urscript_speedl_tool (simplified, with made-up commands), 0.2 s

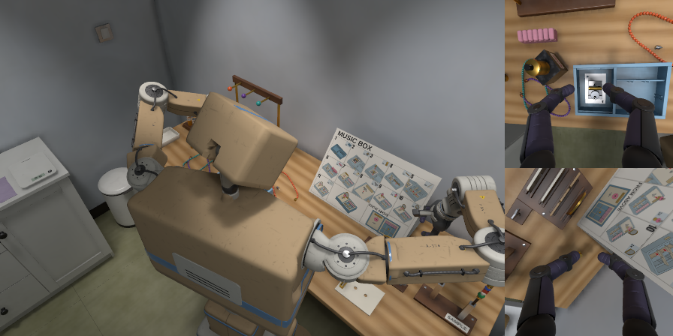R 531 900 653, -1 94 34, 11 -33 94, 27, tips 0 -22 146, 0 22 146. L -118 916 1059, 14 95 29, 71 11 -69, 44, tips 0 30 146, 0 -30 146. Base. Camera 1069, -3 69 73, 100 4 0

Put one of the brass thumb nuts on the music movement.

right: speedl(in_tool([-0.065, -0.025, 0.052, -0.01, 0.04, 1.25]), a=5)
right: rq_move(200)
right: set_thumb([0.000, 0.000, 0.000])
right: set_index([0.000, 0.000, 0.000])
left: speedl(in_tool([0.000, 0.000, 0.000, 0.00, 0.00, 0.00]), a=5)
left: rq_move(167)
left: set_thumb([0.000, 0.000, 0.000])
left: set_index([0.000, 0.000, 0.000])
set_base([0.000, 0.000, 0.00])
